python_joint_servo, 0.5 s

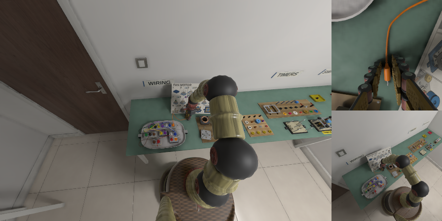R joints 4 19 51 81 0 29 69, 572 -38 20, 0 0 -100, 95 30 0, 20. Torso joints 279. Base. Camera 49 189 938, 55 -2 -83, -3 -100 0
arm.servo_j([0.071, 0.335, 0.884, 1.406, -0.002, 0.509, 1.197])
arm.gripper.move(0.020)
torso.move(0.279)
base.move(0.000, 0.000, 0.000)

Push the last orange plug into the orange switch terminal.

arm.servo_j([0.071, 0.333, 0.886, 1.409, -0.003, 0.502, 1.197])
arm.gripper.move(0.009)
